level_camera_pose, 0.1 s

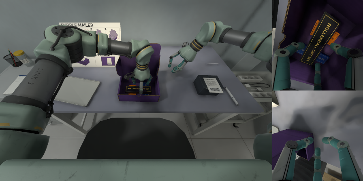R 229 420 488, -45 89 0, 75 38 -55, 30, tips 0 -23 147, 20 12 147, -20 12 147. L 30 487 399, 0 100 0, -84 0 54, 80, tips 0 47 146, 42 -24 147, -41 -24 147. Base. Head 0 53. Camera 1289, 0 80 60, 100 0 0
R557605372455589500575538445030t500500500i500500500m500500500 L507622350500600500416500554080t500500500i500500500m500500500 B500500500 E500500

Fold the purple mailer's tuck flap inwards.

R556590367446584501562540433030 L505610343500600500421500561080t500501500m501500500
